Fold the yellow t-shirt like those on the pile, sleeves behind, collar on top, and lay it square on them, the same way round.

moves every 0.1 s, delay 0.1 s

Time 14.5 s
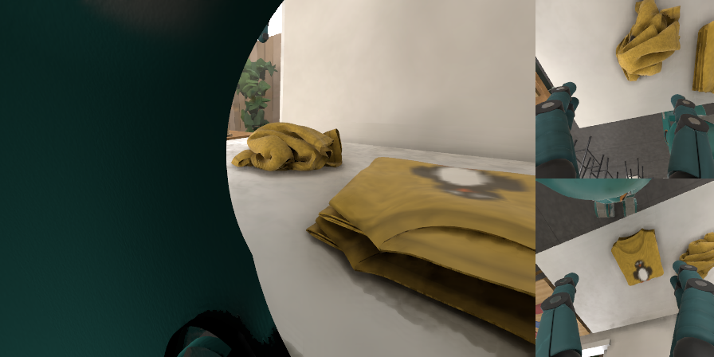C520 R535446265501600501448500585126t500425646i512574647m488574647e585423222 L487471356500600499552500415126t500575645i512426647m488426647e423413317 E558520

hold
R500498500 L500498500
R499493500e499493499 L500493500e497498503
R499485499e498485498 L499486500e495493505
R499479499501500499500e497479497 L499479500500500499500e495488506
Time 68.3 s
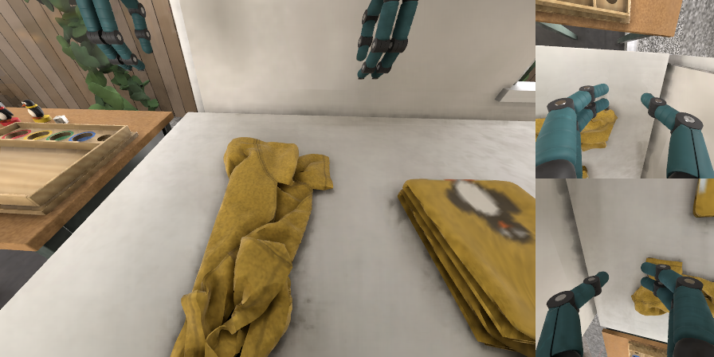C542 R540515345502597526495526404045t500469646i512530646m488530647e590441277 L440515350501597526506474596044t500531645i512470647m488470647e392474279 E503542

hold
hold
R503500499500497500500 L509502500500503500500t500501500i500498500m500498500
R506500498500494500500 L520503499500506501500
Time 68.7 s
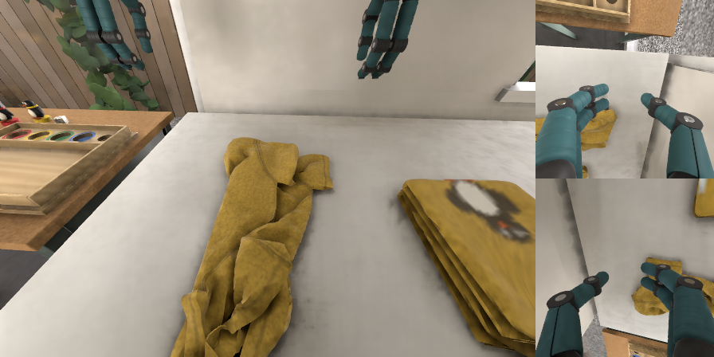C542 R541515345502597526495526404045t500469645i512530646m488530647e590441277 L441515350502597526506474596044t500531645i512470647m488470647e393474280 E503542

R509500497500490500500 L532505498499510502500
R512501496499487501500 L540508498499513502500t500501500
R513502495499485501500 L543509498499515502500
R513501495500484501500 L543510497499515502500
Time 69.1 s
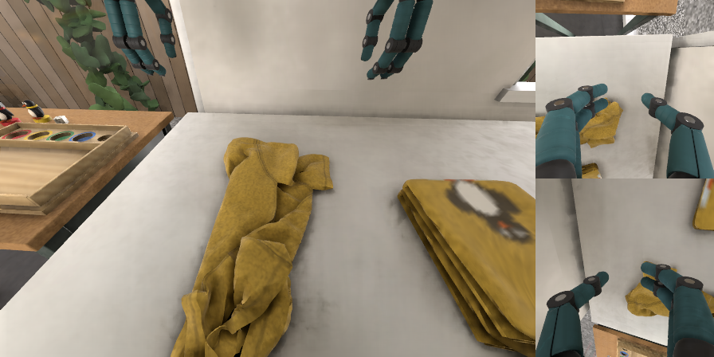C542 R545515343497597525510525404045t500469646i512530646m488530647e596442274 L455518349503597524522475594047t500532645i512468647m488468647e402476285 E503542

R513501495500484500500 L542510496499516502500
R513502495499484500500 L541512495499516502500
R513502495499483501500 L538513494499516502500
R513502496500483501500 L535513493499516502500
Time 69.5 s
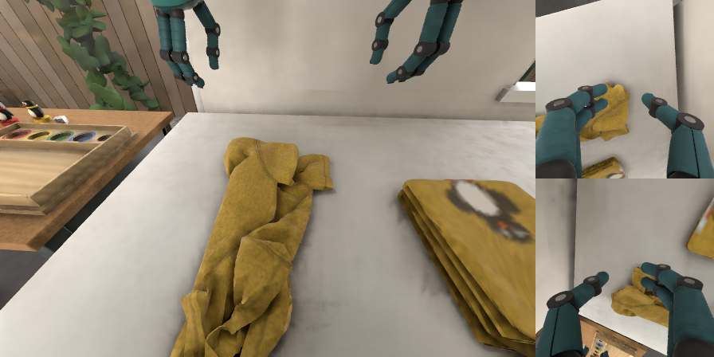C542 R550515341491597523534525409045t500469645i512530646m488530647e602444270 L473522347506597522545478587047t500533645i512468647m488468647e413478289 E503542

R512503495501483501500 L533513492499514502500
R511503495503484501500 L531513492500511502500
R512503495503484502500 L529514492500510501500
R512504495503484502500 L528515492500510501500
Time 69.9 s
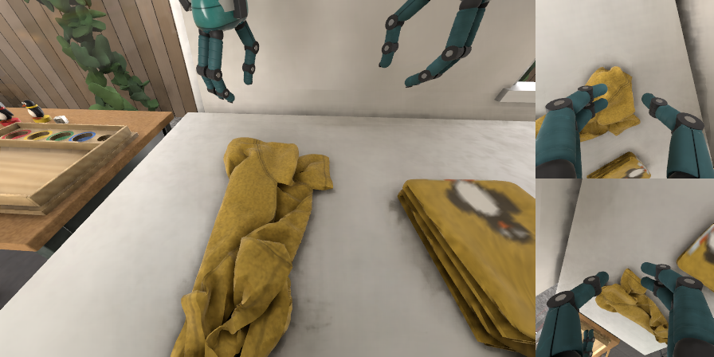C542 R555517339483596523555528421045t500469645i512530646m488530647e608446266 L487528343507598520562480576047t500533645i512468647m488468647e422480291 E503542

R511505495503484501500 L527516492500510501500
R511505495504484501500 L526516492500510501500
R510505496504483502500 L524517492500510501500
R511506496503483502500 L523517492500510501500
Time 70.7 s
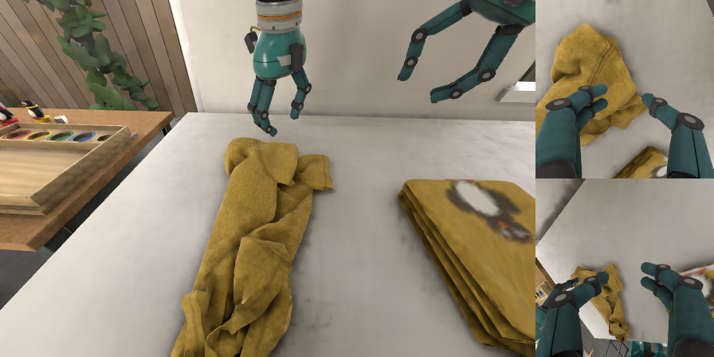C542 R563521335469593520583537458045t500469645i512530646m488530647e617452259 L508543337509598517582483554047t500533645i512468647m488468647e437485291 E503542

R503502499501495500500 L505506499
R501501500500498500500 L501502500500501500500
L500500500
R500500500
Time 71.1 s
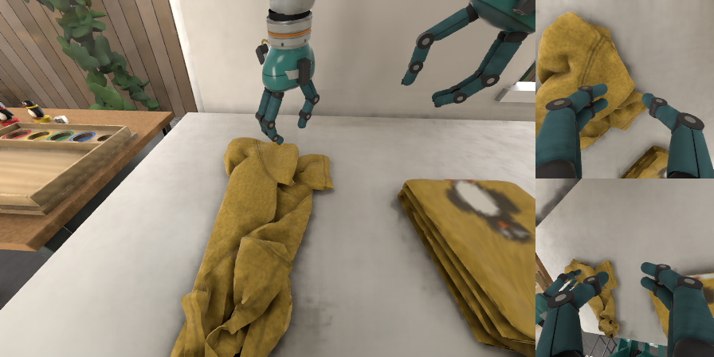C542 R565522334467592519585538464045t500469645i512530646m488530647e617452258 L510545336510598516584483551047t500533645i512468647m488468647e438486291 E503542

hold
L501502501500500502500
L502503502499500503500
L503504503499500504500
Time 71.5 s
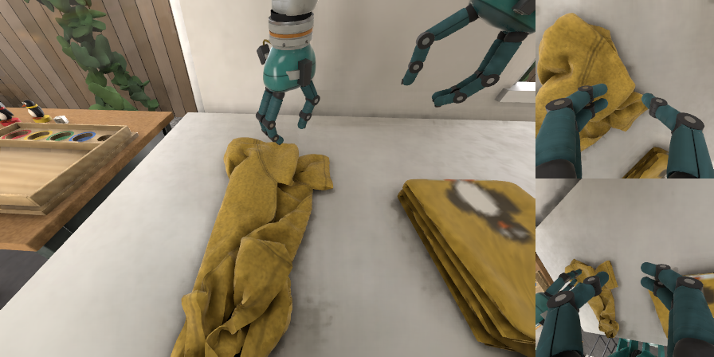C542 R565522334467592519585538464045t500469645i512530646m488530647e617452258 L510545336508598516585485551047t500533645i512468647m488468647e439486291 E503542

L503505503499500504500
L503505502499500504500
L503504503499499504500
L503504502499499504500
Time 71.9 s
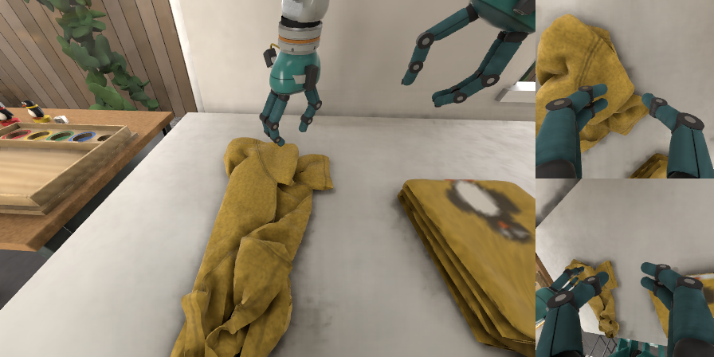C542 R565522334467593519585538464045t500469645i512530646m488530647e617452258 L511548337501599514585491552047t500533645i512468647m488468647e446485290 E503542

L502505502499500504500
L502505502499500505500
L502505502499500505500
L502505502499500504500
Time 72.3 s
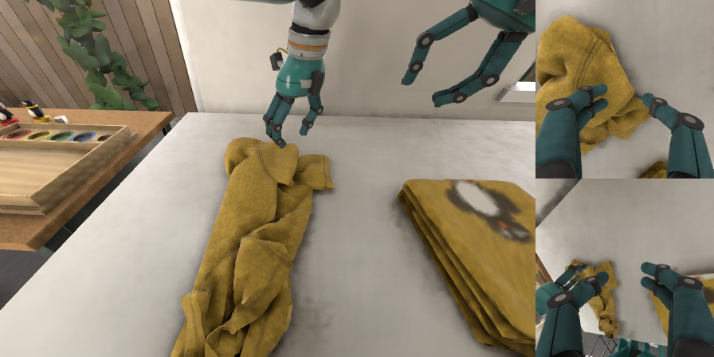C542 R565522334467593519585538464045t500469645i512530646m488530647e617452258 L512550338494599512585498552047t500533645i512468647m488468647e453484290 E503542

L502506502500499504500
L501505501500499503500
L500505501500500502500
L500506501
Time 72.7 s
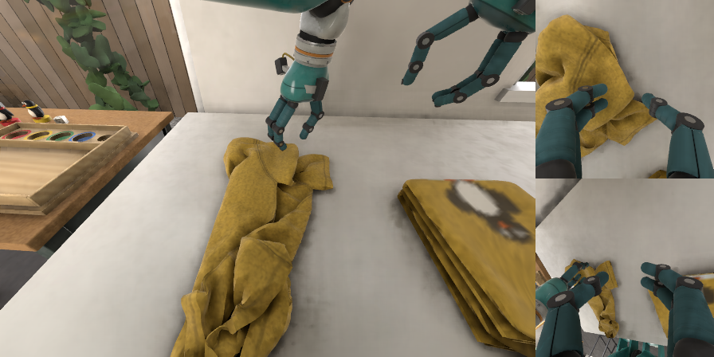C542 R565522334467592519585538464045t500469645i512530646m488530647e617452258 L512552339490599512585502552047t500533645i512468647m488468647e458484288 E503542

L501506500500500501500
L500506500
L500505501
L499506501
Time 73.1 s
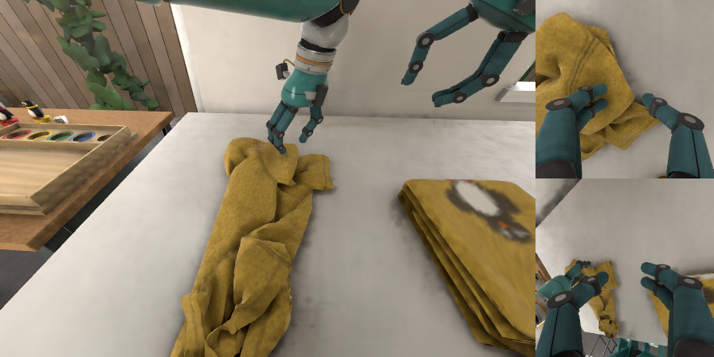C542 R565522334467592519585538464045t500469645i512530646m488530647e617452258 L512555339489599512585503553047t500533645i512468647m488468647e460485288 E503542

L499506500
L500506500
L500505500
L499506501
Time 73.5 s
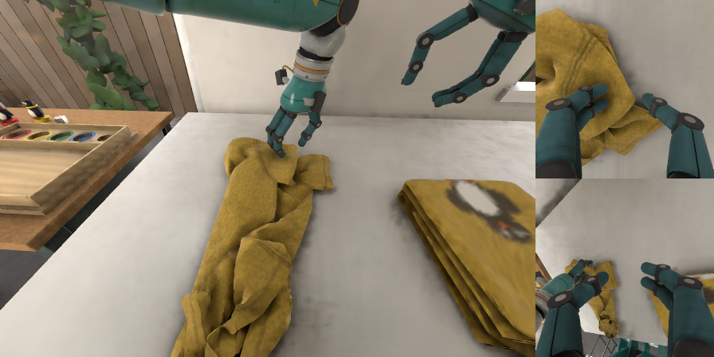C542 R565522334467592519585538464045t500469645i512530646m488530647e617452258 L512557339489599512585503552047t500533645i512468647m488468647e460486287 E503542

L499506501
hold
L500501500
hold
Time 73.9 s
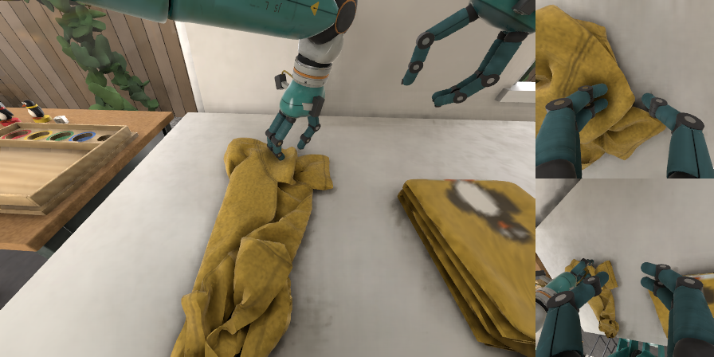C542 R565522334467592519585538464045t500469645i512530646m488530647e617452258 L512559339489599512585503552047t500533645i512468647m488468647e461486287 E503542

hold
Lt500495500i500505500m500505500
hold
Lt500495500i500505500m500505500
Lt500495500i500505500m500505500
Lt500495500i500505500m500505500
Lt500495500i500505500m500505500
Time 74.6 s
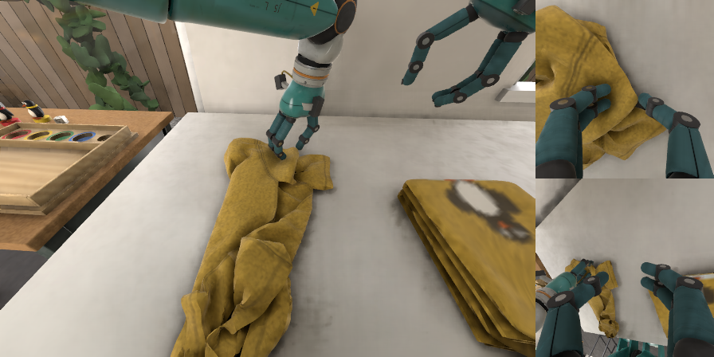C542 R565522334467592519585538464045t500469646i512530646m488530647e617452258 L512559339489599512585503552035t500526645i512474647m488474647e460487287 E503542

Lt500495500i500505500m500505500
Lt500495500i500505500m500505500
Lt500495500i500505500m500505500
Lt500495500i500505500m500506500
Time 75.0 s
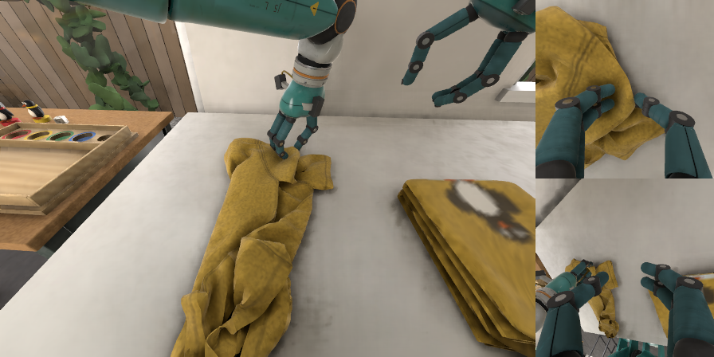C542 R565522334467592519585538464045t500469646i512530646m488530647e617452258 L512559339489599512585503552024t500520645i512480647m488479647e460487287 E503542

Lt500495500i500505500m500506500
Lt500495500i500505500m500506500
Lt500495500i500505500m500506500
Lt500495500i500505500m500506500
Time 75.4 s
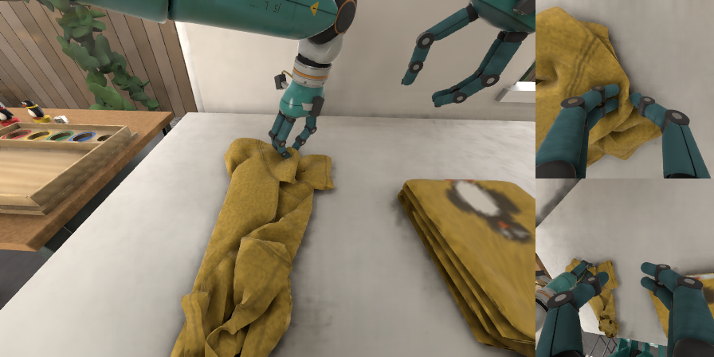C542 R565522334467592519585538464045t500469645i512530646m488530647e617452258 L512559339489599512585503552012t500515645i512486647m488485647e460487287 E503542

Lt500495500i500505500m500506499
Lt500495500i500505500m500507499
Lt500495500i500505500m500506499
Lt500495500i500506500m500506500
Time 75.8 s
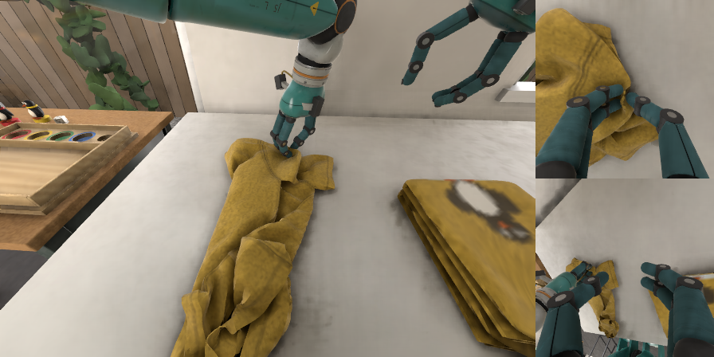C542 R565522334467592519585538464045t500469645i512530646m488530647e617452258 L512559339489599512585503552001t500509646i512491647m488491647e460487287 E503542

Lt500495500i500506500m500506500
Lt500494499i500506499m500506499
Lt500497499i500505499
Lt500488494i500510495m500510495
Lt500479488i500517491m500518491
Lt500472483i500523488m500523488
Li500523488
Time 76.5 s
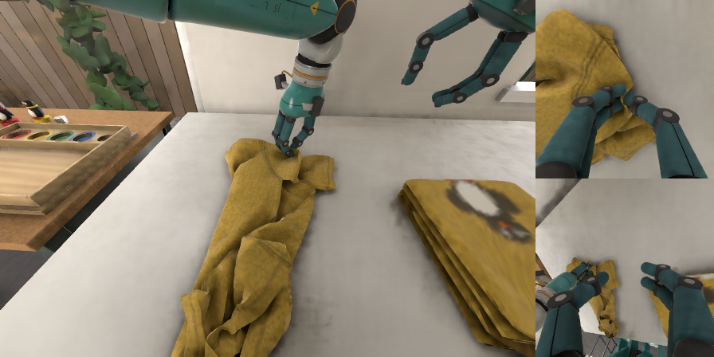C542 R565522334467592519585538464045t500469646i512530646m488530647e617452258 L512559339489599512585503552000t500507646i512495647m488494647e460487287 E503542

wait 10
L499494500
L498488500499500501500
L495481500
L494477499
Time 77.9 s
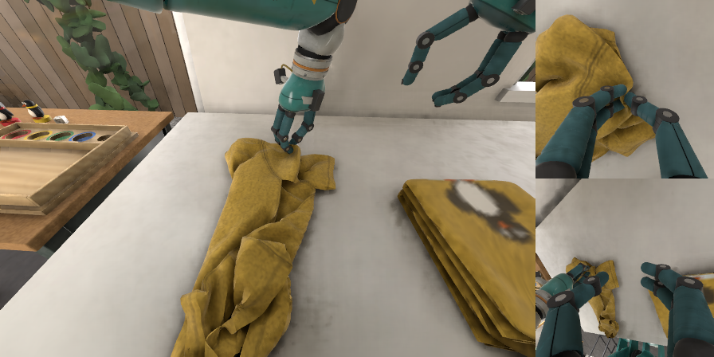C542 R565522334467592519585538464045t500469645i512530646m488530647e617452258 L511554339488599511585504552000t500507646i512495647m488494647e459484288 E503542

L491475499500501499500
L489476499499502498500
L485477499499503497500
L484478499499504495500e470497505
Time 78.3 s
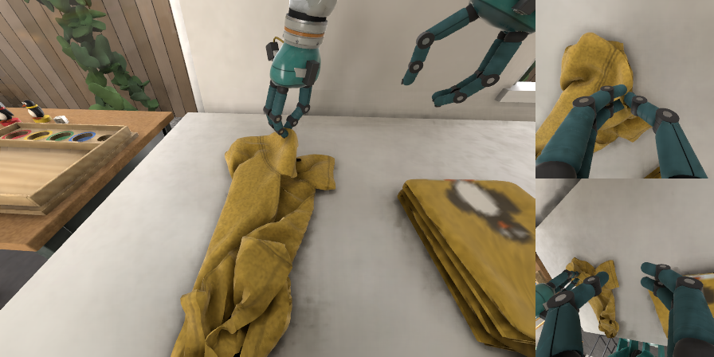C542 R565522334467592519585538464045t500469646i512530646m488530647e617452258 L506543339491599511587502550000t500507646i512495647m488494647e449480291 E503542

L482480499499504495500
L481482499499504495500
L484486499499503496500
L487491500499502498500
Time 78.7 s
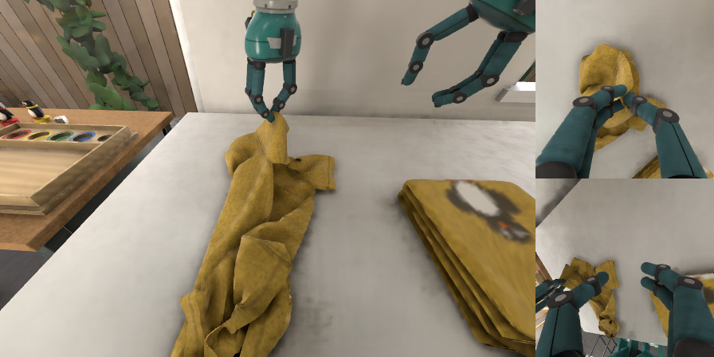C542 R565522334467592519585538464045t500469646i512530646m488530647e617452258 L499536339499599510589496545000t500507646i512495647m488495647e436479292 E503542

L493496500
hold
L500500500500500500500
hold
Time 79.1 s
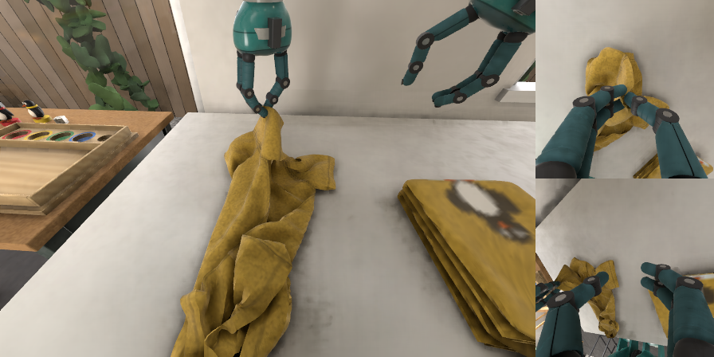C542 R565522334467592519585538464045t500469645i512530646m488530647e617452258 L497534339500599510590496544000t500507646i512495647m488495647e434479292 E503542

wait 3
R495502500501497499500t500501500i500499500m500499500 L495497500500501498500
R489504501501494497500t500505499i500497500m500496499 L488493500500503497500
R482506501502490495500t500502500i500499500m500498500 L479490501500505496500
R478508502503487494500t500499500m500499500 L474488501500506495500
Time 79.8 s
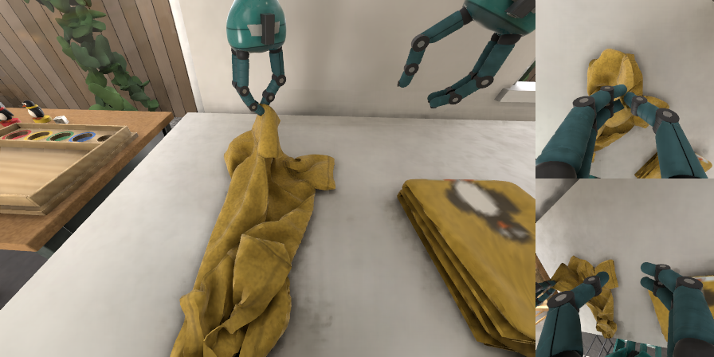C542 R562523335468593519588536468043t500470645i512529646m488529647e616453259 L495533339502599510590494543000t500507646i512495647m488495647e430479292 E503542

R477511501503485494500t500498500m500501500 L470489501500506494500
R477512501503484494500 L470491500500507494500
R478512501503485494500 L470493501500507494500
R479512501503485494500 L471496501500507493500
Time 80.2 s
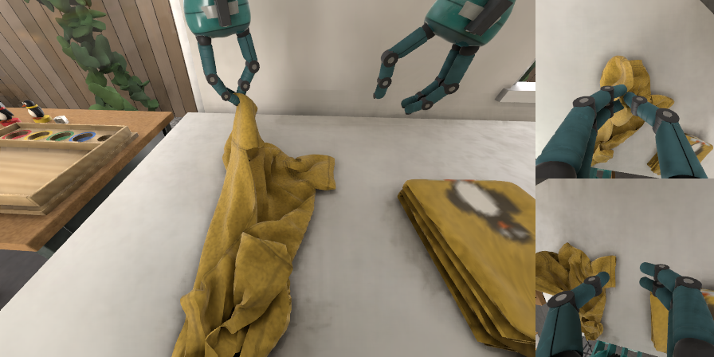C542 R552528335473595516596528492042t500470645i512529646m488529646e609455267 L481528339513599510593485532000t500507646i512495647m488495647e412478288 E503542

R479512500502485494500 L470499501501506493500
R479513500502486494500 L468501501501506493500
R480515500502486494500 L468504501501506492500
R482516499501487494500 L469507501501506492500
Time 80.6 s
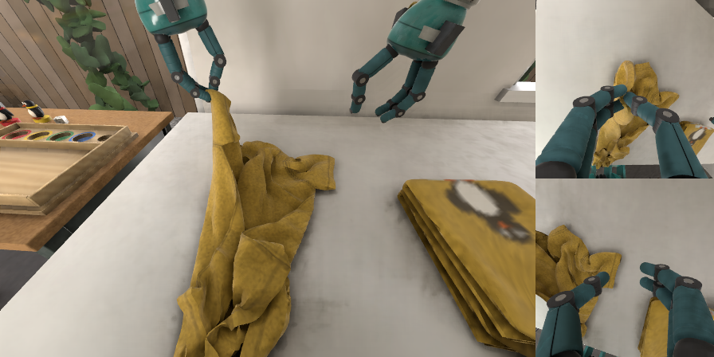C542 R543534335479597514597519514042t500470645i512529646m488529646e601458273 L468528340524597509594474524000t500507646i512495647m488495647e398480282 E503542

R483516499501487494500 L470510501501506492500
R483515499501487495500 L470512501501506493500
R484516499501488495500 L471514501501505493500
R486516498501489495500 L473514502501505493500
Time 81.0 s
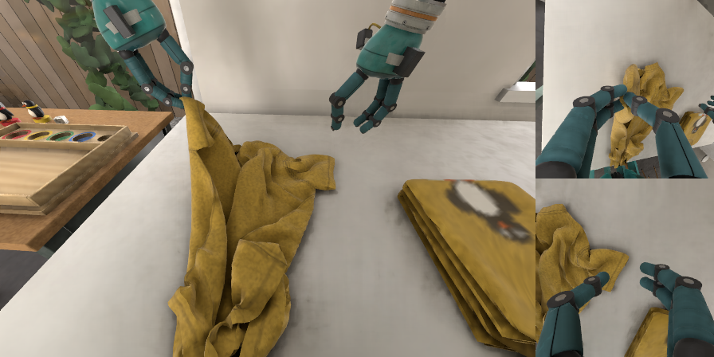C542 R536540335484598512594512531042t500470645i512529646m488529646e596460277 L457531340534593508592465516000t500507646i512495647m488495647e391483276 E503542

R490513498501491496500 L478513501501504495500
R493509499501493498500 L485510501501503496500
L493505500
R499502500
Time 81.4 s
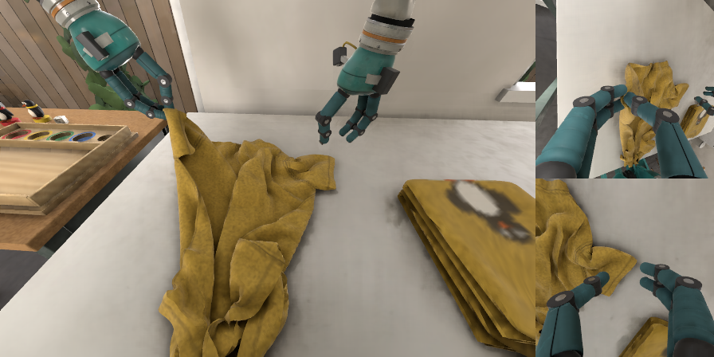C542 R531546334488599511589506545042t500470645i512529646m488529646e590463280 L447537341543590508589456510000t500507646i512495647m488495647e385486271 E503542

R500500500500500500500 L500500500
hold
hold
hold
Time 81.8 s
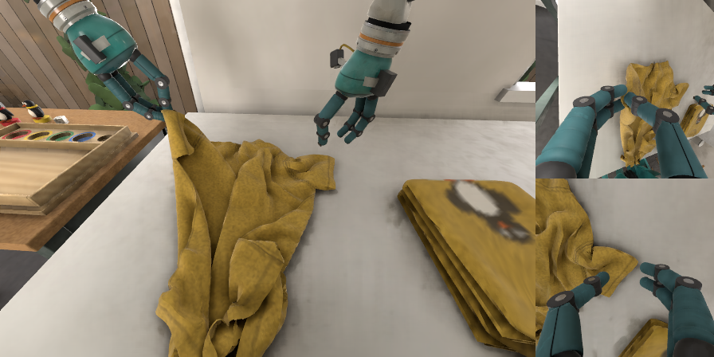C542 R531546334488599511589506545042t500470645i512529646m488529646e590463280 L447537341543590508589456510000t500507646i512495647m488495647e385486271 E503542

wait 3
R498504501499500498500e493498503
R496508501497500497500
R493512502496500496500
R492515502495500495500
